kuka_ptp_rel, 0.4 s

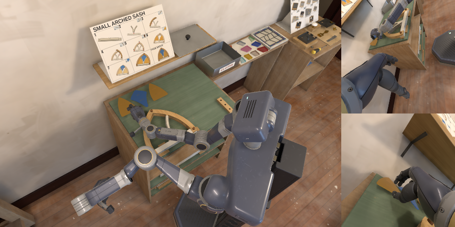R joints -23 36 11 46 -96 -43 95, 730 -168 66, 64 -36 -68, 59 -33 73, 22, tips 15 28 124, 24 65 125, 6 65 125, -10 40 66, -22 39 60. L joints 2 92 106 57 -79 -107 -141, 521 342 139, -1 0 -100, -9 100 0, 96, tips 15 12 123, 21 -106 124, 4 -106 125, -13 -107 122, -28 -104 102. Torso joints 598. Base. Camera 145 538 1314, 23 -53 -81, -89 -45 4

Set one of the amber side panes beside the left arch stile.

R: PTP_REL {A1 0.44, A2 0.40, A3 -0.48, A4 -1.42, A5 -0.78, A6 -0.07, A7 1.39}
R: GRIP(21.6)
L: PTP_REL {A1 0.02, A2 -0.01, A3 0.01, A4 -0.08, A5 0.01, A6 0.02, A7 0.06}
